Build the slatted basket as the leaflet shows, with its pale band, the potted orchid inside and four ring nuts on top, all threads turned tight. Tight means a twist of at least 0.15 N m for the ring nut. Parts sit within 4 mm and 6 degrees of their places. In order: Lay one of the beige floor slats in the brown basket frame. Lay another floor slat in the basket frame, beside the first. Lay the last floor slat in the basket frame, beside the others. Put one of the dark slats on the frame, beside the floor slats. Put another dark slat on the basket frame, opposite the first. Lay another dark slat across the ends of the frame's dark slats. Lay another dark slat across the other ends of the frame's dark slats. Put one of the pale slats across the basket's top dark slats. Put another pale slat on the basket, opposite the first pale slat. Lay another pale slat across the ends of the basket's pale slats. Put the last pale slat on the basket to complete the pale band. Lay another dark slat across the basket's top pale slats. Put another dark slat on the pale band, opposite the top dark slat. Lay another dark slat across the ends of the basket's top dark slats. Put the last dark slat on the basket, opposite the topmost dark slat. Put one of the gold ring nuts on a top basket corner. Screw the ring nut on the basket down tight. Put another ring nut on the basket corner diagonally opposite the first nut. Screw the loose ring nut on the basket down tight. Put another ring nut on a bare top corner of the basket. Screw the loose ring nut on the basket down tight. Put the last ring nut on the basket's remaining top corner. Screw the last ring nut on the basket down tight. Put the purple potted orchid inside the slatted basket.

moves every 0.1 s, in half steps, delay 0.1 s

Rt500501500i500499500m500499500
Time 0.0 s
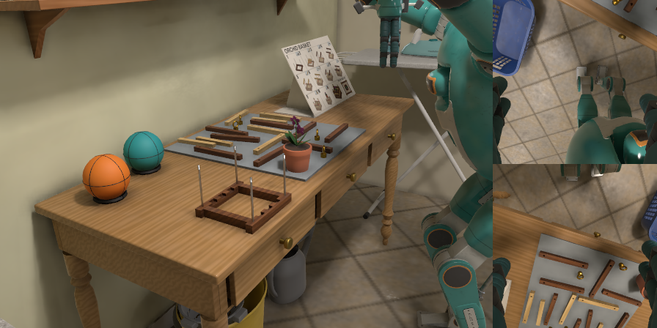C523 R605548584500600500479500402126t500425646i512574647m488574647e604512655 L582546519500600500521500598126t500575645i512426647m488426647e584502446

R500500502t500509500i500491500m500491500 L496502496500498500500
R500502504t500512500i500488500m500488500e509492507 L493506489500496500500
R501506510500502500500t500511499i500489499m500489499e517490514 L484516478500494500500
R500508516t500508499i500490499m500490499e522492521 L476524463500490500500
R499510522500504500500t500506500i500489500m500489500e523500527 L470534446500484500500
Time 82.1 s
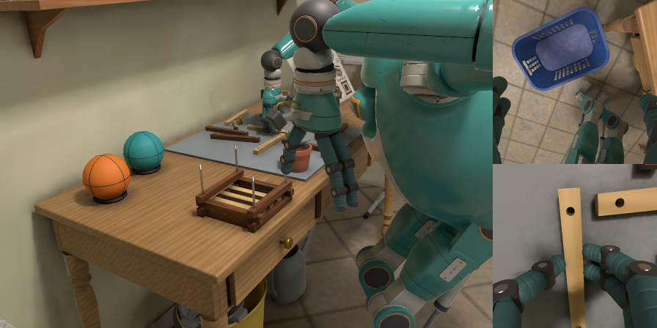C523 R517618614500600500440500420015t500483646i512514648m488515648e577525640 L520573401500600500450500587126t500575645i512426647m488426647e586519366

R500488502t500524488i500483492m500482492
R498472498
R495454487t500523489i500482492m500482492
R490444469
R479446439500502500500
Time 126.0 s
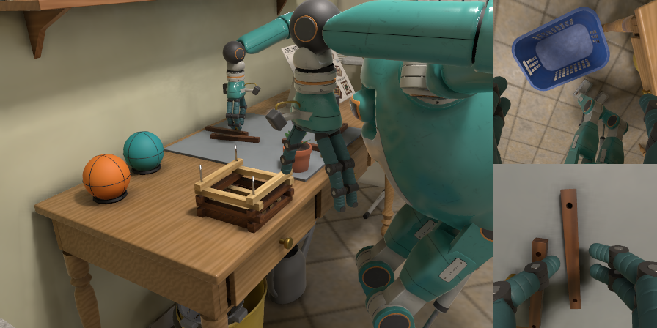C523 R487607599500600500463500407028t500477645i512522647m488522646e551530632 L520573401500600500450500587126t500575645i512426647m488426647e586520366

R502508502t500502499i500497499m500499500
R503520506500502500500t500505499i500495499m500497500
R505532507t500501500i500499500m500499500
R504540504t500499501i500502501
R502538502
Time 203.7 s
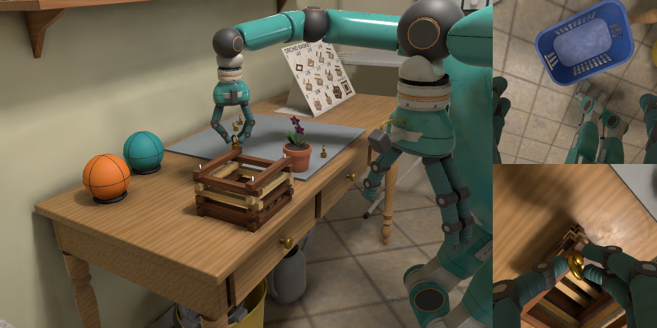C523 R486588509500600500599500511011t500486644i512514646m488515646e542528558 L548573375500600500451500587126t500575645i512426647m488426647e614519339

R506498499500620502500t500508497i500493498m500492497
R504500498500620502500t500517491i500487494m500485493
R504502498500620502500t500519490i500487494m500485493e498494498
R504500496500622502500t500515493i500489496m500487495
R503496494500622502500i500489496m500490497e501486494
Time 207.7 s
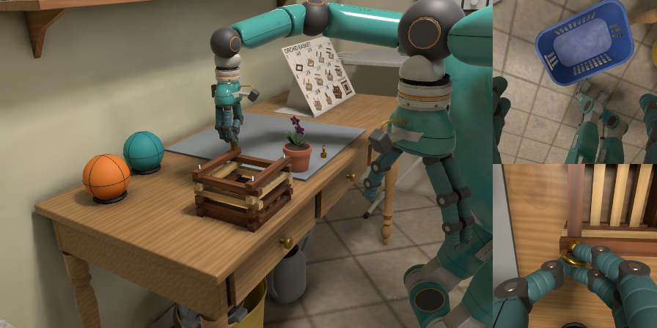C523 R484588508500600500443500418000t500492645i512506647m488502646e542524555 L548573375500600500451500587126t500575645i512426647m488426647e614519339

R507508505500618500500
R508510503502618500500e504486500
R508510501502616500500
R508510501502616500500
R508510499500616500500e502486496
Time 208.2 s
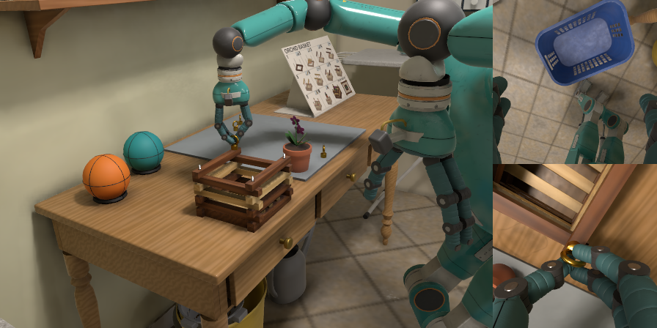C523 R486588509500600500401500511000t500492645i512506647m488502646e543520556 L548573375500600500451500587126t500575645i512426647m488426647e614520339

R508508497500612500500
R506508497502600500500
R504508496502586500500
R504508496500566498500
R502508496500548498500
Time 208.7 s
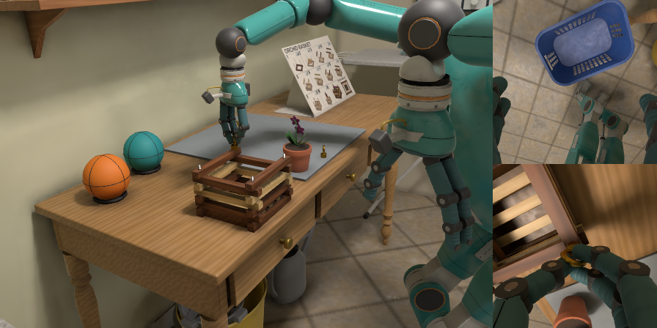C523 R487588508499600500448500585000t500493645i512506647m488502646e544517555 L548573375500600500451500587126t500575645i512426647m488426647e614519339

R502508498500526498500
hold
hold
R502506500500492498500i500495498e498498496
R500504500500482498500t500500499i500499499m500503500
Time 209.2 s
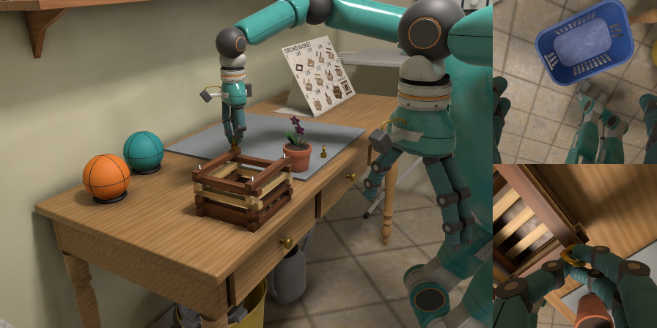C523 R487588508499600500462500592000t500493645i512506647m488502646e544517555 L548573375500600500451500587126t500575645i512426647m488426647e614519339

R500500500500476498500t500494500i500506500m500510501
R500498500500474498500t500489501i500511500m500513501
R500490500500480498500t500489501i500512500m500513501
R500484500500486500500t500496500i500506500m500505500
R500480500m500502500
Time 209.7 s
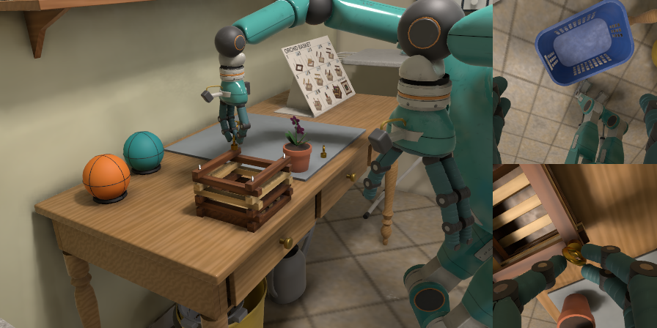C523 R487587508500600500445500583016t500482646i512516646m488515647e544517555 L548573375500600500451500587126t500575645i512426647m488426647e614519339

R502476502t500501500i500499500
R507466513500496500500
R515458528500490498500
R530468554500480498500e528472552
R545486580500470500500
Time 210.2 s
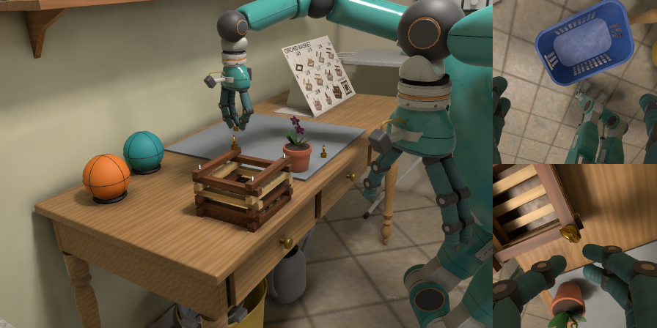C523 R490579512500600500439500579015t500483645i512516646m488515647e546513558 L548573375500600500451500587126t500575645i512426647m488426647e614519339

R559498599500462500500
R566506610500458498500
R572510611500456498500
R576514605500456498500e582504594
R588524591500458498500e587506585
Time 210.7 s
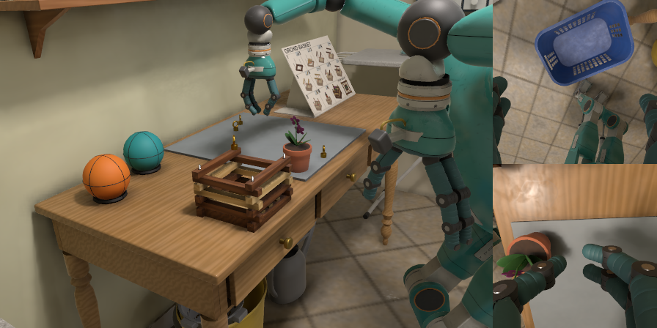C523 R507579540499600500414499551015t500483645i512516646m488515647e562510584 L548573375500600500451500587126t500575645i512426647m488426647e614519339

R598536574500460496500e586514574
R605550548498464496500e581516562
R608560525498468498500
R606566508500472498500
R595566499500478498500
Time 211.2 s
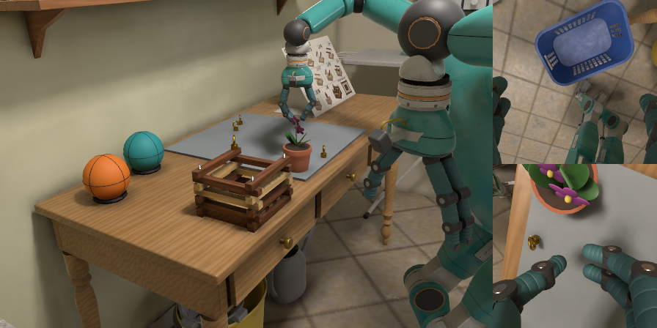C523 R534592554500600500402500519015t500483645i512516646m488515647e585514603 L548573375500600500451500587126t500575645i512426647m488426647e614519339

R575558497500482500500
R555548496498488500500
R532538498498494498500
R516526498500496498500
R506512499
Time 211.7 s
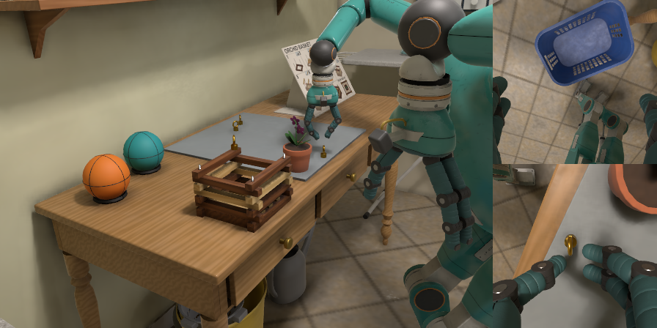C523 R549606554500600500400500507015t500483645i512516646m488515647e593519608 L548573375500600500451500587126t500575645i512426647m488426647e614519339

hold
hold
R500510500500506500500
R502522498500510500500
R504532498500508500500
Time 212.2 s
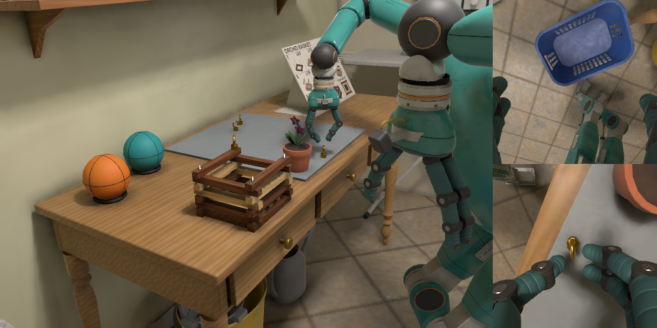C523 R550607554500600500400500508015t500483645i512516646m488515647e592519608 L548573375500600500451500587126t500575645i512426647m488426647e614519339

R502534498500504500500
R502528500
R500520500t500504500i500496500m500496500
R500512500t500505500m500495500
R500508500t500505500i500495500m500495500
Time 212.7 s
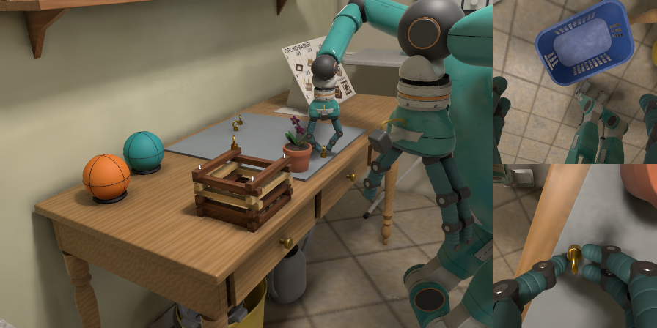C523 R550615553500600500401500512012t500485645i512514647m488514647e589522607 L548573375500600500451500587126t500575645i512426647m488426647e614519339

Rt500505500i500495500m500495500
Rt500505500i500495500m500495500
Rt500505500i500495500m500495500
Rt500501500i500495500m500495500
Rt500508496i500494497m500494497
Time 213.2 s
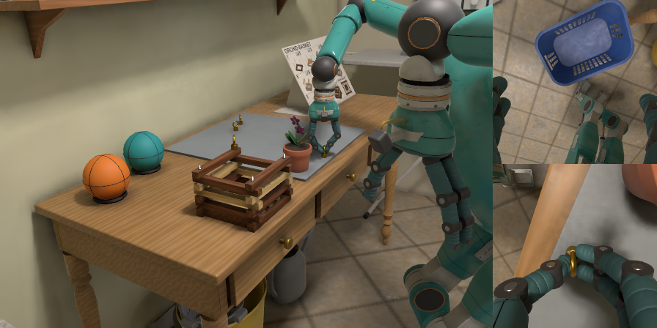C523 R550616553500600500401500512000t500491646i512508647m488508647e588522607 L548573375500600500451500587126t500575645i512426647m488426647e614519339

Rt500517491i500488494m500488494
R500498500t500523487i500484491m500484491
R500490500t500521488m500485492
R500478500t500521488i500482491m500484492
R500460500500494500500m500483491e516482502
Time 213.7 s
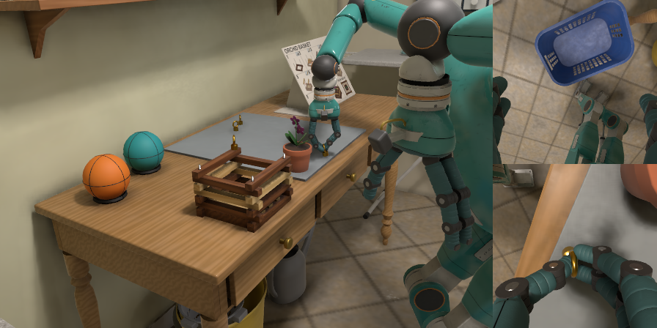C523 R550614553500600500401500512000t500494644i512507646m488506646e589522607 L548573375500600500451500587126t500575645i512426647m488426647e614519339

R502442498500486500500e524476503
R507436495500470500500e526478503
R509438491500454500500
R507442489500444500500
R508448485500442498500
